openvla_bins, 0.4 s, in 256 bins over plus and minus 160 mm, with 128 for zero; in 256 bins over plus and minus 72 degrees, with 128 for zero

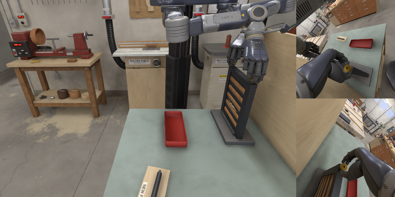R 410 -78 680, 3 88 47, -22 46 -86, 23, tips 15 25 125, 24 62 126, 6 63 126, -10 41 66, -21 39 60. L 422 -181 877, 3 88 47, 73 -34 59, 23, tips 15 -24 124, 24 -63 125, 6 -61 126, -10 -40 66, -21 -39 59. Base. Camera 578, -3 -88 -47

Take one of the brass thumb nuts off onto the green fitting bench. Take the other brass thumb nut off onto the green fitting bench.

128 127 128 127 104 116 12 129 139 125 127 122 126 128 122 126 128 128 125 129 128 126 129 127 127 127 105 115 14 129 116 126 127 131 127 128 132 126 128 128 126 128 128 126 128 128 128
